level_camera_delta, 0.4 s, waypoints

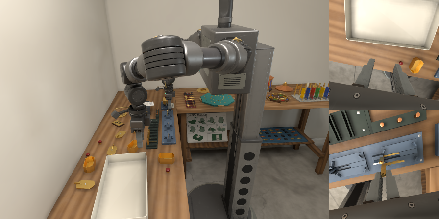R 7 657 1412, 0 100 1, 0 -1 100, 9. L -118 478 705, -1 100 0, 1 0 100, 40. Base. Camera 762, -2 43 90, 100 4 0

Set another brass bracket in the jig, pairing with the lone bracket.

R499511500500500500491 L499500500 B500500500
